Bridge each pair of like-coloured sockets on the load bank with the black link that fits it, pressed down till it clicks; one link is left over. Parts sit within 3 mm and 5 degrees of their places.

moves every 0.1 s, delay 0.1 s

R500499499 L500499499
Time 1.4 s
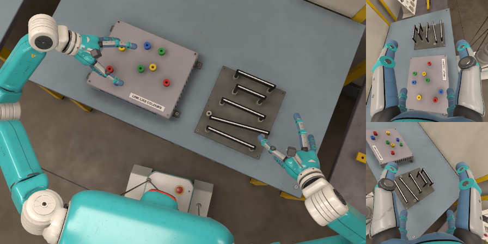C581 R563745279480561577596527504126t500427623i572500623m500572623r428500623e617763208 L451755335576565489514468406126t500573623i573500623m500427623r427500623e366762300

B500500494
B500500480
B500500462
L501498498 B500499453
R501499499 B500497457
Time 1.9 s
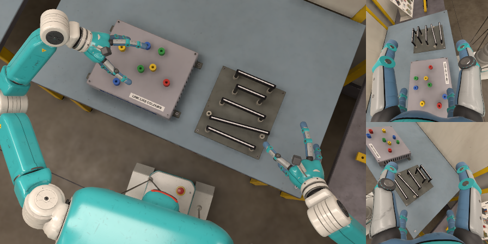C581 R567745271486561578596527497126t500427623i572500623m500572623r428500623e616763200 L459755336575564484507468405126t500573623i573500623m500427623r427500623e371762306

B500496469
hold
R498498500 L498498499
hold
hold
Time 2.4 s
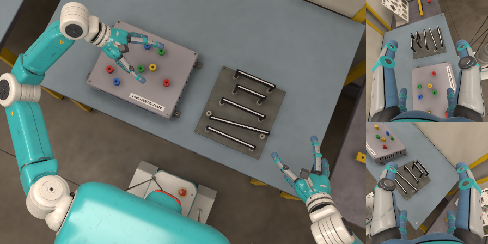C581 R571745265491561579596527490126t500427623i572500623m500572623r428500623e614763187 L468755337573565479500468405126t500573623i573500623m500427623r427500623e380762314

L500499500
hold
hold
L510504495496495502500t500497500i497500500m500503500r503500500 B500500500
L520510491491489505500t500489500i489500500m500511500r511500500
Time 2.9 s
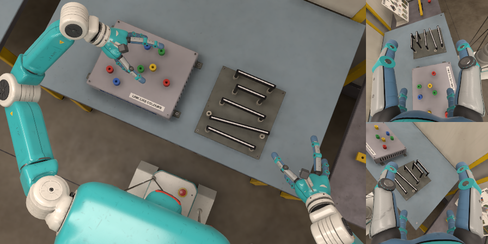C581 R571745265491561579596527490126t500427623i572500623m500572623r428500623e614763188 L469756336573565479504466406126t500572623i572500623m500428623r428500623e380762314

L525513490489487506500t500488500i488500500m500512500r512500500
L524513490489487506500t500490500i489500500m500511500r511500500
L524513489488487506500t500493500i489500500m500511500r511500500
L524512489489487506500t500494500i489500500m500511500r511500500
L525513490489487506500t500495500i489500500m500511500r511500500
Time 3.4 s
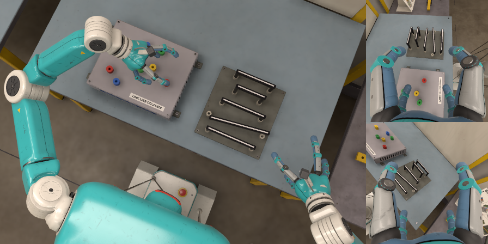C581 R571745265491561579596527490126t500427623i572500623m500572623r428500623e614763188 L482763331570569482528450418100t500558624i556500624m500444624r444500624e385763316

L525513490489487506500t500495500i489500500m500511500r511500500
L524513490489487506500t500493500i489500500m500511500r511500500
L524513490489486506500t500492500i488500500m500512500r512500500
L524513490489486506500t500491500i488500500m500512500r512500500
L524513490489487506500t500491500i488500500m500512500r512500500
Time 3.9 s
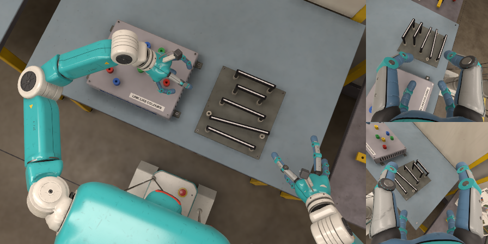C581 R571745265491561579596527490126t500427623i572500623m500572623r428500623e614763187 L495771326566573484552440440074t500548624i540500624m500460624r460500624e395763318

L524513490489487506500t500491500i494500500m500506500r506500500
L525513490488487506500t500488500i494500500m500506500r506500500
L525514490489487506500t500488500
L524514490489487506500t500491498i485500496m500515496r515500496
L524514490489486506500t500497500i498500500m500502500r502500500
